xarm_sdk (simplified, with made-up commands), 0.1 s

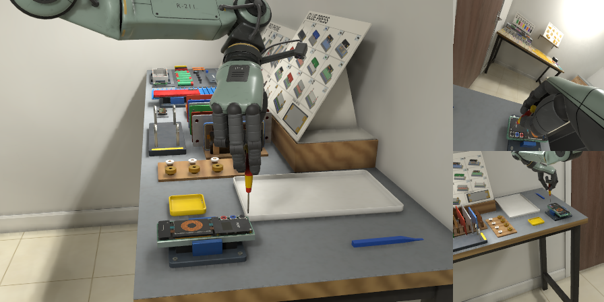R 640 -208 145, -4 -12 -99, -69 -72 11, 1, tips 21 44 149, 32 66 150, 8 63 149, -13 50 71. Base. Camera 245 -787 425, 49 80 -35, 85 -52 0
arm.set_servo_cartesian([640.3, -207.7, 144.7, 173.6, -2.9, -43.3])
arm.set_gripper_position(10)
arm.move_thumb(21.3, 44.3, 148.5)
arm.move_index(31.7, 66.3, 150.4)
arm.move_middle(8.3, 63.2, 149.3)
arm.move_ring(-13.5, 49.9, 71.5)
base.move(0.0, 0.0, 0.0)

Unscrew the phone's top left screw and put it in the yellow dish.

arm.set_servo_cartesian([640.6, -206.8, 140.8, 173.5, -2.3, -43.3])
arm.set_gripper_position(0)
arm.move_thumb(21.5, 48.6, 147.3)
arm.move_index(30.3, 61.4, 148.7)
arm.move_middle(8.5, 63.1, 149.2)
arm.move_ring(-13.5, 49.9, 71.6)
base.move(0.0, 0.1, 0.0)
